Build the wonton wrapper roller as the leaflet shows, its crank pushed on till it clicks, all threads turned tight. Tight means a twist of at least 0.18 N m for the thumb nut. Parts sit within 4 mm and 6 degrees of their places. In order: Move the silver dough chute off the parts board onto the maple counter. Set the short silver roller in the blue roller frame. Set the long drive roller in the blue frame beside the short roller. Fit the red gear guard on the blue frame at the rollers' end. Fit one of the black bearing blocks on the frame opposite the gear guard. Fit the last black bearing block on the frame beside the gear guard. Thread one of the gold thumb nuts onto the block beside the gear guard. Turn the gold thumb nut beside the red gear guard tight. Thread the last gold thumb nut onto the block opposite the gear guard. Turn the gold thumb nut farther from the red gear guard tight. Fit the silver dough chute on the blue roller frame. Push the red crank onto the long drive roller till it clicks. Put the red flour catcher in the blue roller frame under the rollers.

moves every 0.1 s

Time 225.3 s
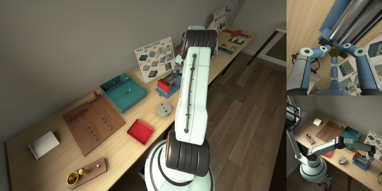C551 R570636426501600501432500573020t500482645i516508645m484509646e548545346

R500499501500554500500
R501499500500555500500
R501499500501555499500
R501499500501555499500
R501499500501555500500
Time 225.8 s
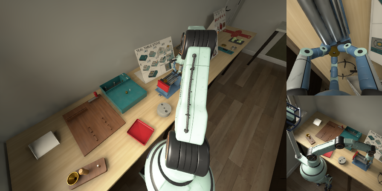C551 R570636426501600501527499596020t500482645i516508645m484509646e548545346

R501499500501554500500
R501499500501555500500i470487480
R501499500501555500500
R501499500501556500500
R501499500500554500500
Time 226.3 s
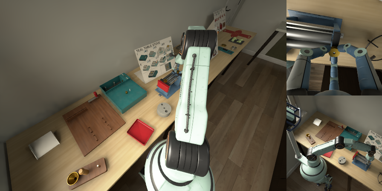C551 R570636426501600501593498536020t500482645i516508645m484509646e548545346

R501499499500555500500
R501499499501555500500
R501499499501555499500
R501499499501555500500i469489480m528480478
R500499500501555500500
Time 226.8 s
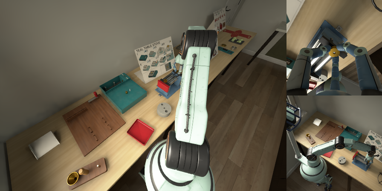C551 R570636426501600501580500439020t500483645i518505645m487512645e548545346

R500499500500554500500i467493479m525476478
R501499500500541500500m523473478
R501499500500528499500i467493480m521471479
R500500500500495500500
Ri466495480m520469478
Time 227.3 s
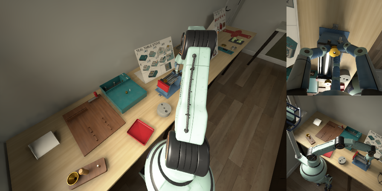C551 R570636426501600501541500409020t500482645i517507645m489514645e548546347

hold
Ri469491480m520470478
hold
Rt500518491i478490487m519476483
Rt500506497i491497496m507492496
Rt500499500i501501500m499501500
Rt500497500i502502500m497501500
Rt500495500i503503500m496502500
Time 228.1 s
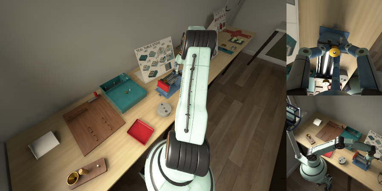C551 R570636426501600501542500409026t500479646i518511645m487516646e548546347

hold
Rt500499500m497500500
Rt500499500i502501500m495500500
Rt500499501i502501501m495499501
Rt500498501i503500501m495498501
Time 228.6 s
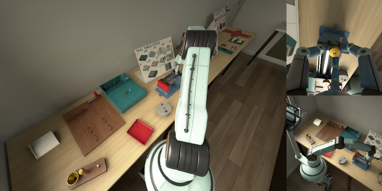C551 R570636426501600501542500409033t500476646i520513646m481516646e548546347

R500499500t500498501i502500501
R500496500
R500492500
R500486500m499500500
R500482500500499500500t500494500i505503500m494502500
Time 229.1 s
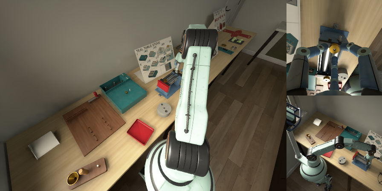C551 R570631426501600501542500409036t500474647i522513646m478514647e547544346

R500481500500494499500t500482500i516509500m484508500
R500482500499487498500t500472500i525514500m475514500
R497481499499480497500t500466500i531518500m469518500
R492480497499474496500t500464500i533519500m467519500
R483484491498471495500t500475500i526515499m475515499
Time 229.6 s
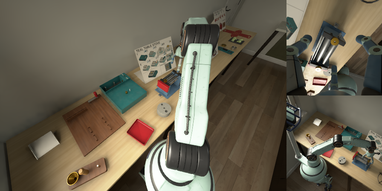C551 R569622426505600501566497425116t500433648i557533648m443533648e545540343

R474491485498470495500t500486499
R466497481497469495500t500493499i505503499m495503499
R461501478497469495500
R458504476497469495500t500499500
R457504475497470495500
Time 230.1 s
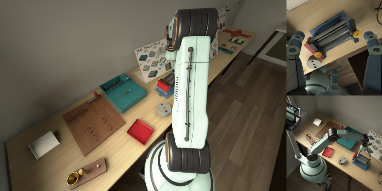C551 R548621414516599502597485480142t500417647i571541647m429541647e533528333

R457504476497470495500t500501500
R457505476497470496500
R458505476497470496500
R457505476497469495500
R457504476497469495500
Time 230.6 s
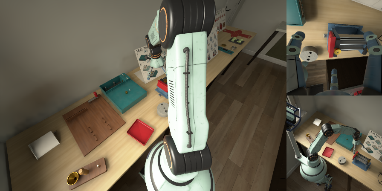C551 R525623402523597509590475537142t500418647i571541647m429541647e521520322

R457505476497469495500
R458505475497469495500
R458505475497469495500
R458504476497469495500
R458505476496470494500
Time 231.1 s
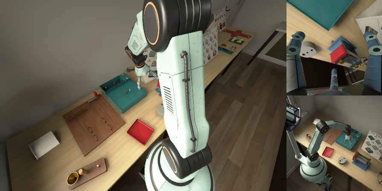C551 R501626389525595518551471581142t500418647i571541647m429541647e513516312

R457505476497470494500
R458505476497470493500
R459505476497470492500
R458505476498470492500
R458505476498470492500
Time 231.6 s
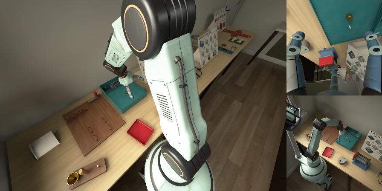C551 R478628376526592529494471596142t500418647i571541647m429541647e504516306

R459505477498471491500
R459505477498470491500
R459505477498470491500
R458505476498470491500
R459505476498470491500
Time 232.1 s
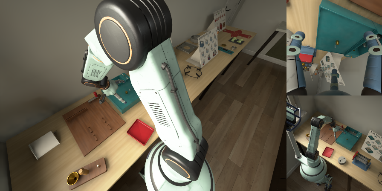C551 R455631364523588541439481577142t500418647i571541647m429541647e494517301

R459505476498470491500
R459505476498470491500
R459505477498471491500
R459505477498471491500
R459505476498470491500
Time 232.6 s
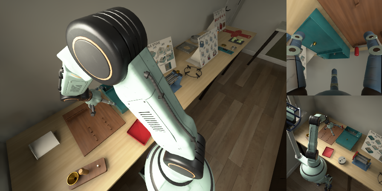C551 R432634351514587548405498532142t500418647i571541647m429541647e484521296

R459505476499470491500
R459505477500470490500
R458505476502470490500
R459505476503471490500
R458505476504471489500
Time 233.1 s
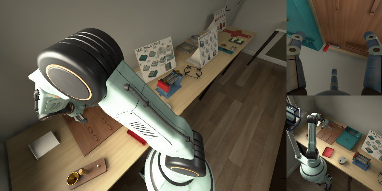C551 R409636338502584555404517477142t500418647i571541647m429541647e473527290

R459505477505471489500
R459505477506471489500
R459505477506471489500
R459505476505471489500
R459505476505471489500
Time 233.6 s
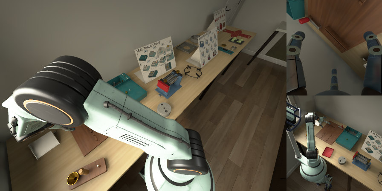C551 R386639326488579561436541435142t500418647i571541647m429541647e463536283

R459505477506471489500
R460506477506471489500
R459505477505471489500
R459505477505471489500
R460505478505471489500
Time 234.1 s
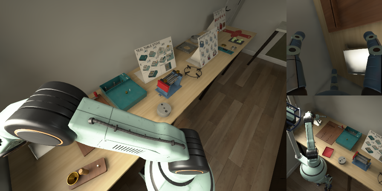C551 R363641313473577558488557419142t500418647i571541647m429541647e454546277

R460506478506471489500
R462507479506471490500
R468510482506472490500
R476513486506475491500
R486517492505479493500
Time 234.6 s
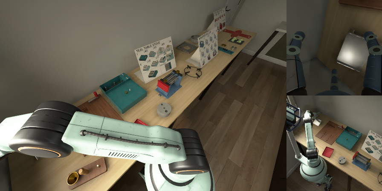C551 R346646304461577551535563431142t500418647i571541647m429541647e447557274

R494518497504483495500
R498516500504488497500
R500513500503491498500
R501508500502495499500
hold
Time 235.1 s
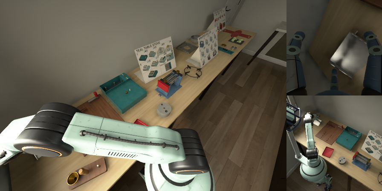C551 R345653303456576547553564445142t500418647i571541647m429541647e446560275

hold
R502500497
R504501494
R504505495501500500500
R502509497
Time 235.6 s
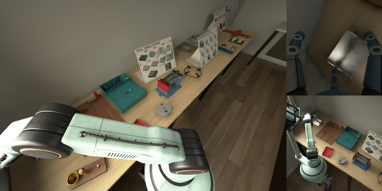C551 R346655301456576547553565445142t500418647i571541647m429541647e446559274

R501510499
R500508500
R500506500
R500504500
hold
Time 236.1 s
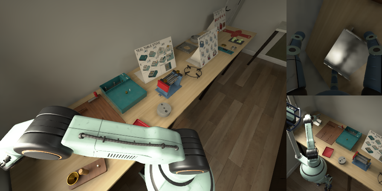C551 R346658301456576547553565445142t500418647i571541647m429541647e445562273

R500501500
Rt500506500i495497500m505497500
Rt500512500i489494500m510494500
Rt500511500i490494500m510494500
Ri499500500m501500500
Rt500499501i493497503m507497503
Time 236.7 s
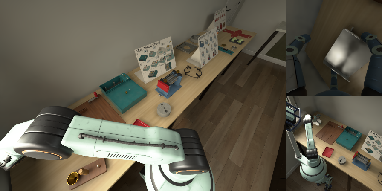C551 R346659301456576547553565445133t500431647i567538646m433538646e445562273

Rt500506503i482491505m518491505
Rt500515504i471484505m529484505
Rt500516503i470485504m530485504
Ri470488503m530488503
hold
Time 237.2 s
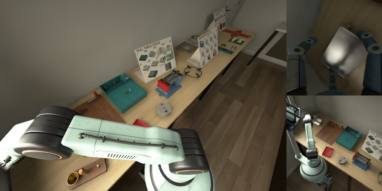C551 R346659301456576547553565445114t500446651i565527648m435528648e445562273

hold
Ri470493502
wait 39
R501501498
R503502497
R504503496
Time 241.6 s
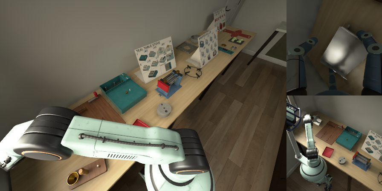C551 R346659300456576547553565445114t500446651i565527648m435527648e445562273

R504503496
hold
hold
R500500500
hold
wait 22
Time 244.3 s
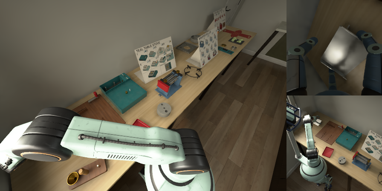C551 R347660299456576547553565445114t500446651i564527648m435527648e445561273

R500494500499501501500
R500488500499503501500
R500482500499506500500
R501478500498508500500
R505473503497510501500
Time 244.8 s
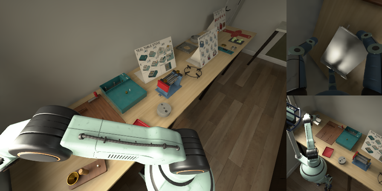C551 R347654299458577549548564441114t500446651i564527648m435527648e447558272

R511469507497513502500
R526471516495518503500
R540478525494521504500
R548485530495521505500
R551490531495520506500
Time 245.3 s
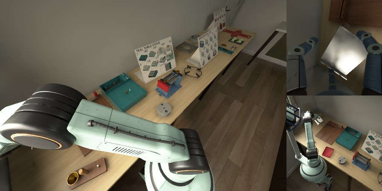C551 R364640309470579554520560423114t500446651i564527648m435527648e455544276

R552492532495520506500
R552493532495520505500
R550493531495519505500
R551493532494520506500
R552493532494520506500
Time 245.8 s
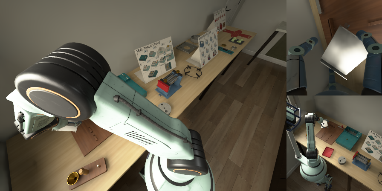C551 R392636326480581555484552416114t500446651i565527648m435527648e470529284

R551493531495520505500
R551493531495520505500
R551493532495520505500
R550492531495519505500
R550492531494519505500
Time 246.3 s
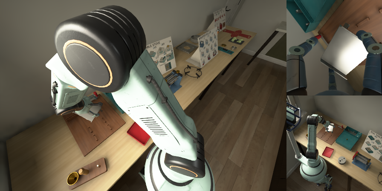C551 R420633343490585551449540424113t500446651i565527648m435527648e485519291

R550492531495519505500
R550493531495520505500
R550493531495520505500
R550492532495520506500
R550492531495519506500
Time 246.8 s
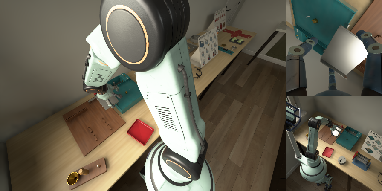C551 R448629360498590544420526445113t500446651i565526648m435527648e500513295

R550492531495519505500
R551493531495520505500
R551493531495520505500
R550492531495519505500
R550492532495519506500
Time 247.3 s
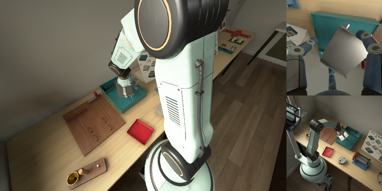C551 R476625376502594535404512475113t500446651i565526648m435527648e511511299

R550492532495519506500
R550493531495519505500
R550493531495519505500
R550493532495519505500
R550493532495520505500
